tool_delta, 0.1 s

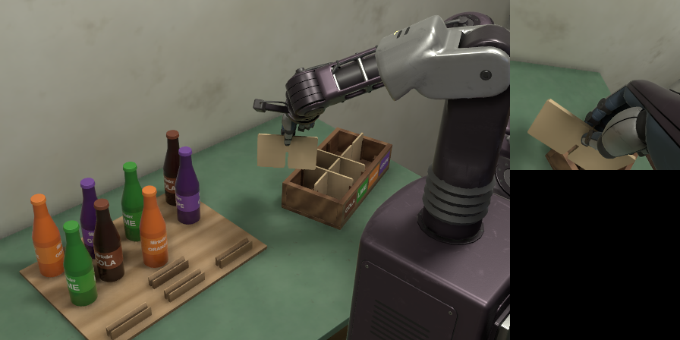R 73 712 1115, -11 99 10, 11 -9 99, 0, tips 13 36 104, 20 45 105, 6 46 105, -8 32 50, -17 33 47. Base. Camera 915, 1 58 82, 100 -1 0

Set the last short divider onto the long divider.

R464547500498499514500t507538473i494479488m498481487r500500500l500500501 B500500500
